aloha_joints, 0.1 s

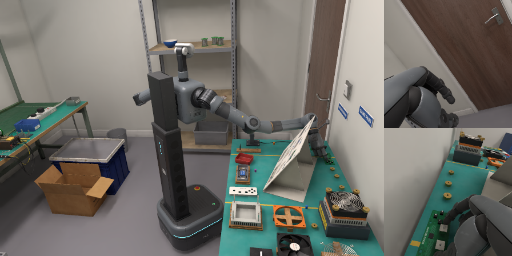R joints 34 44 -5 46 2 -90 136, 541 -701 20, 30 -30 -91, -79 -61 -6, 31, tips 17 13 123, 26 79 125, 6 44 75, -13 40 67. L joints -48 46 40 134 -84 43 150, 380 321 169, 37 -22 -90, -86 27 -42, 7, tips 16 -29 124, 25 -63 125, 6 -44 75, -13 -40 67. Torso joints 605. Base. Camera -753 -1501 910, 44 79 -44, 85 -52 -8
[-0.842, 0.804, 0.690, 2.333, -1.468, 0.752, 2.610, 0.07, 0.016, -0.029, 0.124, 0.025, -0.063, 0.125, 0.006, -0.044, 0.075, -0.013, -0.040, 0.067, 0.590, 0.773, -0.095, 0.795, 0.035, -1.570, 2.374, 0.33, 0.017, 0.013, 0.123, 0.026, 0.079, 0.125, 0.006, 0.044, 0.075, -0.013, 0.040, 0.067, 0.605, 0.000, 0.000, 0.000]

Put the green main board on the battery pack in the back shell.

[-0.838, 0.817, 0.686, 2.334, -1.480, 0.747, 2.629, 0.08, 0.016, -0.029, 0.124, 0.025, -0.062, 0.125, 0.006, -0.044, 0.074, -0.013, -0.041, 0.066, 0.607, 0.762, -0.112, 0.735, 0.035, -1.526, 2.385, 0.33, 0.017, 0.014, 0.123, 0.026, 0.078, 0.125, 0.006, 0.044, 0.076, -0.013, 0.040, 0.067, 0.605, 0.000, 0.000, 0.000]
